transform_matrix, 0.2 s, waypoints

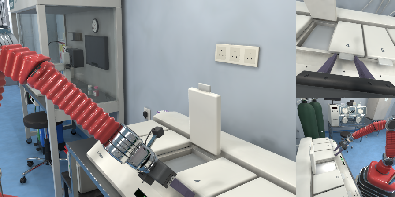R 620 154 45, 50 50 -71, 71 -71 -1, 72. Camera 691 -587 526, -22 94 -26, 97 23 0
matrix: 0.506 0.706 0.495 0.620 0.500 -0.708 0.499 0.154 0.703 -0.005 -0.711 0.045; gripper: 0.072

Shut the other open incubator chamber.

matrix: 0.507 0.706 0.495 0.619 0.499 -0.708 0.499 0.153 0.703 -0.006 -0.711 0.054; gripper: 0.075
